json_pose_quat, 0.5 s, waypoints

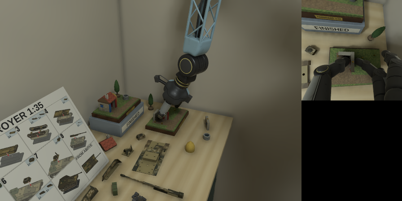R 625 443 53, 34 31 -89, 81 -58 11, 13, tips 0 -18 175, 30 95 176, 0 18 177, -30 95 176. Camera -302 630 610, 88 -13 -47, -15 -99 -1
{"arm": {"position": [0.625, 0.443, 0.053], "rotation": [0.059, -0.859, -0.454, -0.231], "gripper": 0.013, "thumb": [0.000, -0.018, 0.175], "index": [0.030, 0.095, 0.176], "middle": [0.000, 0.018, 0.177], "ring": [-0.030, 0.095, 0.176]}}

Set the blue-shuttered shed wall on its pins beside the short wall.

{"arm": {"position": [0.622, 0.435, 0.077], "rotation": [0.063, -0.838, -0.495, -0.221], "gripper": 0.026, "thumb": [0.000, -0.025, 0.176], "index": [0.030, 0.124, 0.158], "middle": [0.000, 0.024, 0.178], "ring": [-0.030, 0.124, 0.158]}}
